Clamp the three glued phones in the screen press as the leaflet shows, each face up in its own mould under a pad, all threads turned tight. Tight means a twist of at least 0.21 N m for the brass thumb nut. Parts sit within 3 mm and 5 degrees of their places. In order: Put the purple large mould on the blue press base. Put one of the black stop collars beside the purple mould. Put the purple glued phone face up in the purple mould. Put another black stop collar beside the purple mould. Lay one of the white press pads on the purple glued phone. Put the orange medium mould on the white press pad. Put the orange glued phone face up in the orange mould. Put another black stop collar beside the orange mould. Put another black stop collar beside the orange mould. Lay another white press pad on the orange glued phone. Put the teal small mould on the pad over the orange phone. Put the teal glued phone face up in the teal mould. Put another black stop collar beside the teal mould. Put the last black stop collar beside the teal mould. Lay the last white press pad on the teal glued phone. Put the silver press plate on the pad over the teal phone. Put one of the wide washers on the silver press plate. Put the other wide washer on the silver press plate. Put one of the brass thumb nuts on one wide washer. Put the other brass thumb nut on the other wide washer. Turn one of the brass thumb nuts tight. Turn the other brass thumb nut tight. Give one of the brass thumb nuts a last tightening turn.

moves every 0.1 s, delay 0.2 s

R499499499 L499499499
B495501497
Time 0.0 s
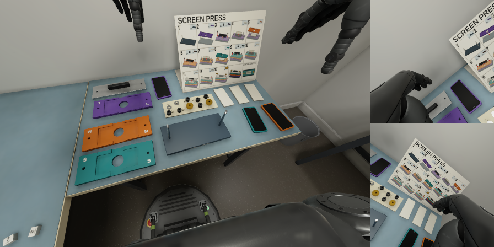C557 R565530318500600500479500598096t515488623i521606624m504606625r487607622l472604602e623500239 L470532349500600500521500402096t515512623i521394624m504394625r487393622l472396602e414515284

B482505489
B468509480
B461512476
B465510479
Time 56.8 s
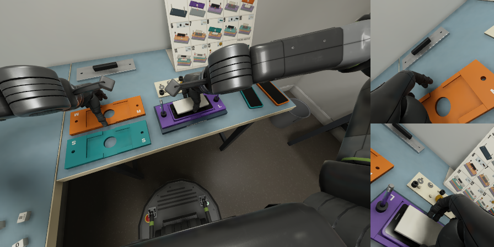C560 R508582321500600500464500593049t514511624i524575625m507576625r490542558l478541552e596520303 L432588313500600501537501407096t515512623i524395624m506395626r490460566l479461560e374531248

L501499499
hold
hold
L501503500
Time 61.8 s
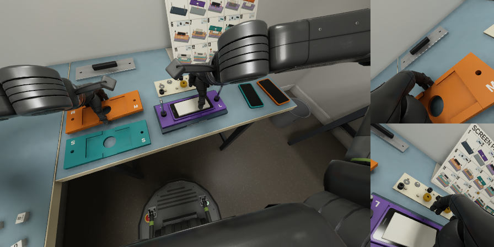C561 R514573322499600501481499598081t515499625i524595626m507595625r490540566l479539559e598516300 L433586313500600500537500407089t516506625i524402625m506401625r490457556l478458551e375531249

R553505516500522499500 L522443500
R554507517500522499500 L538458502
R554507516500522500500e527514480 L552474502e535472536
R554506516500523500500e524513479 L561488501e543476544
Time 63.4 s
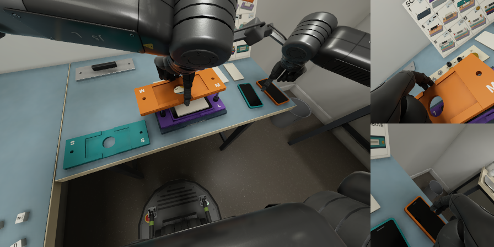C561 R593581347500600500584500555082t515498625i524595626m507595625r490540566l479539559e626533275 L500562316500600500537500407089t515506625i524402625m506401625r490457556l478458551e431505283

R514515504500512500500
R503510501
R500504499
R499499498
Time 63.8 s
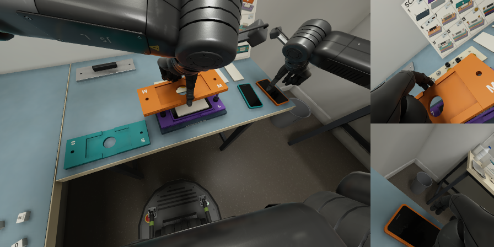C561 R601587350500600500592500540082t515499625i524595626m507595625r490540566l479539559e626534277 L500562316500600500537500407089t515506625i524402625m506401625r490457556l478458551e431506283

hold
R499498499
hold
R499498499500501499500
R498498499 L498498499t499483502
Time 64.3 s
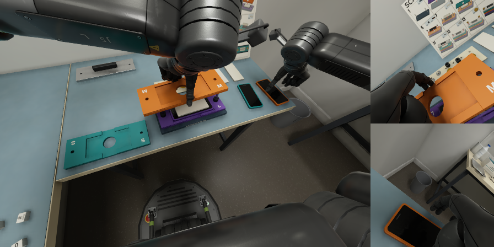C561 R601587350500600500592500539082t515499625i524595626m507595625r490540566l479539559e626534277 L500562316500600500537500407089t515506625i524402625m506401625r490457556l478458551e431506283

hold
hold
hold
R499505498
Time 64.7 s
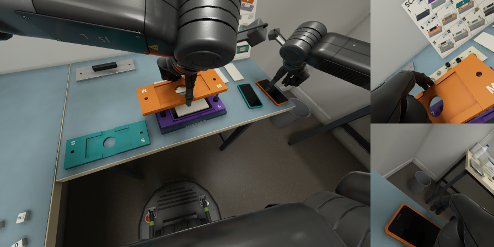C561 R601587350501600500592499538082t515498625i524595626m507595625r490540566l479539559e625534277 L500562316500600500537500407089t514505625i524402625m506401625r490457556l478458551e431506283

R498510498500499500500
R499509498 L499499499
R499504499
Lt502483502i499513501
hold
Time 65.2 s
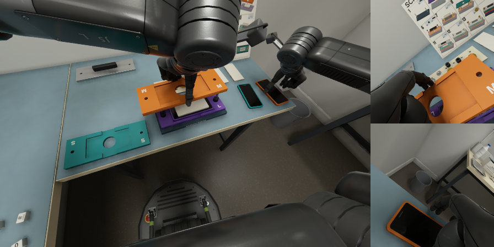C561 R600590350501600500592499539082t515499625i524595626m507595625r490540566l479539559e625535278 L500562316500600500537500407089t514505624i524402625m506401625r490457556l478458551e431506283

hold
R499504499 L507499501500500502500
R499509499t500501500i500498500m500497500 L515501504500500503500t501484502i499511502m500505500
R500510499t500504500i500496500m500495500 L522502506501500504500t501485502i499510502m500504500
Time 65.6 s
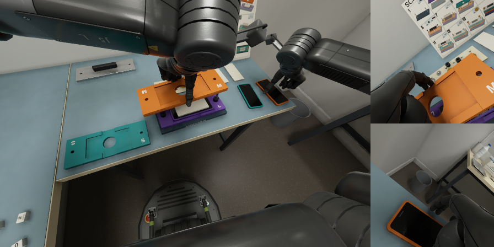C561 R600591350501600500592499539082t515498625i524595626m507595625r490540566l479539559e625535278 L500562316500600500537500407089t515506624i524402625m506401625r490457556l478458551e431506283

R500507499 L521503506501500503500i499511502
Rt500504500i500496500m500495500 L514503504501500502500
Ri500496500m500495500 L507503502t500484502i499512501m500505500
Rt500505500i500496500 L502504501
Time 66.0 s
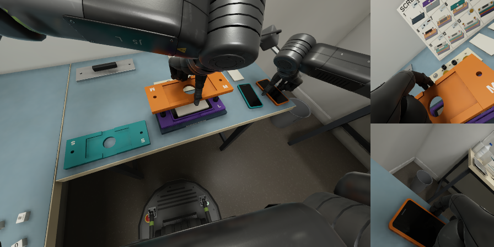C561 R600594350501600500592499539076t514500624i523592626m507591625r490540566l479539559e625536278 L507564319496600500537502407089t515506624i524402625m506401625r490457556l478458551e439506285

Ri500496500m500495500 L500504500
Rt501505500i500496500m500501500 L499504499
Rt501506500i500496500m500501500 L499503498
Ri500501500 Lt501485502i499511502m500504500
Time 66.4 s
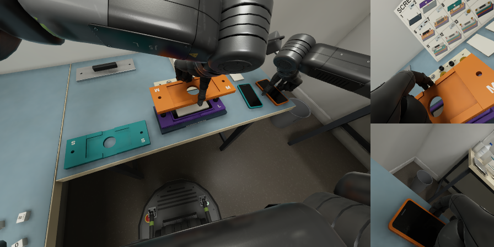C561 R600594350501600500592499539071t514502624i523587626m507588625r490540566l479539559e625536278 L509566320495600501537503407089t515506624i524402625m506401625r490457556l478458551e442507286

Rt501502500i500501500m500499500
Rt501510501i500496500m500495500r500500499 Lt501486502m500503500
Rt501518500i500491500m500491499r500500497l501500497 Lm500504500
Rt501523499i499489499m500490499 Lt501485502i499512501m500505500
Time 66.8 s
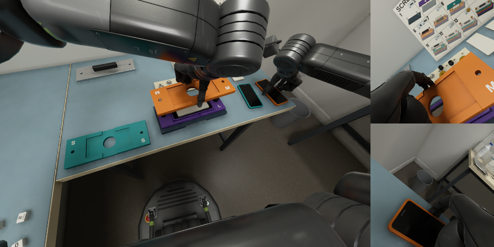C561 R600594350501600500592499539069t515503624i524587626m507588625r490540566l479539559e625536278 L509567320495600501537503407089t515506624i524402625m506401625r490457556l478458551e442508286

Rr500500497 Lt501484502i499513501
Rt501524498i499490499m499491498r500500497l501500498
Rm499490499l501500498
Rr500500497l500500498 Lt501485502i499510501m500504500
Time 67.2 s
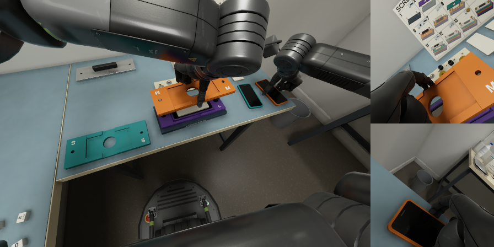C561 R600594350501600500592500539065t514505624i523584625m507585625r490540562l479539556e625536278 L509567320495600501537503407089t515506624i524402625m506401625r490457556l478458551e442508286

Rm500491499r500500497l500500498 L500498499500499500500t501486502
L500498500t501487502m500503500
Rr500501497l500501498 L500499500t501488502i499510502
L499499500500499500500
L499499499m500503500
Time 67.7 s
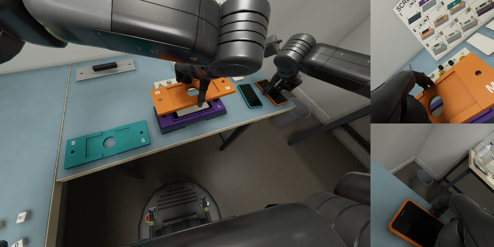C561 R600594350501600500592499539065t515505624i523584625m506585625r490540559l479539553e625536278 L509567320495600501537503407089t515506624i524402625m506401625r490457556l478458551e443508286

Lt501487502
Rr499501499l500501499 Lt501485502i499511501m500504500
Li499512501
Lt502484502m500505500
Rr500502499l500501500 L499500499t502485502m500504500
L499508499t502486502i499510501
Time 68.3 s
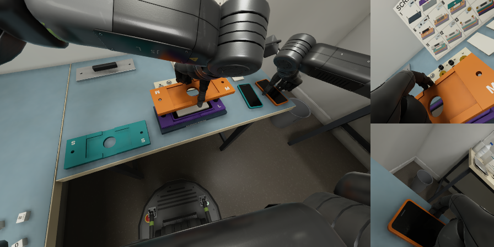C561 R600594350501600500592499539065t515505624i523584625m506585625r490541556l478541551e625536278 L509567320495600501538502408089t515506624i524402625m506401625r490457556l478458551e443508286

L499517499t502487502m500503500e501517508
L500528499e501527512
Re500498500 L500533499t502488502i499509501e501535514
L500530499t502489502i499509502e500533512
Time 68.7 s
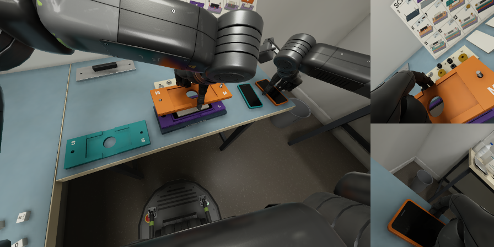C561 R600594350501600500592499539065t515505624i523584625m506585625r490543556l478542551e625536278 L509571320495600501538502408089t515506624i524402625m506401625r490457556l478458551e443510287

L500520499t501492501i499506501m500502500e501525508
L500513498t500497500i500502500m500501500
L499508498t501500500i501500500m500499500
Lt500501500i500499500m500499500
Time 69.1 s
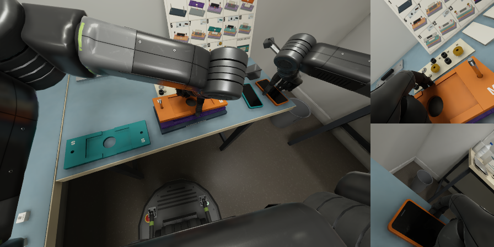C561 R600594350501600500592499539065t515505624i523585625m506585625r490543556l478542551e625535278 L509581320495600501538503408090t515506624i524401625m506400625r490457556l478458551e442521291

R500500499 Lt500502500i500498500m500498500
R500496499 Lt500502500i500498500m500497500
R499492498 L499498499t500504499i500497500m500494500r500501501l500501501
R492483496501497500500 L499492499i499497500r500503503
R481475493501494500500 L499484498r500502506l500501504
